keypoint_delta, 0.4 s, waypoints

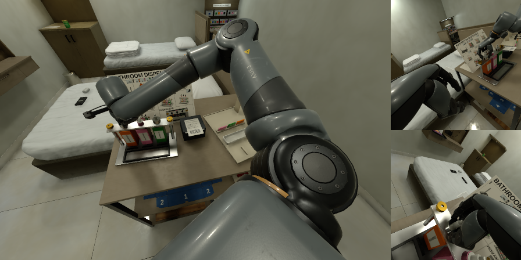R -316 400 405, 0 100 1, -66 0 76, 26, tips 16 27 123, 26 70 125, 6 68 124, -14 42 56. L -629 261 150, 34 94 6, -15 12 -98, 12, tips 17 -26 124, 25 -67 125, 6 -44 75, -13 -40 66. Base. Head -38 48. Camera 565, 0 74 67, 100 0 0

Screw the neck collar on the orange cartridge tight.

R500500502490500508512500490t504523492i499487496m500489496r500500500 L500500501499500494501499503t501500500i500501500m500500500r500500500 B500500500
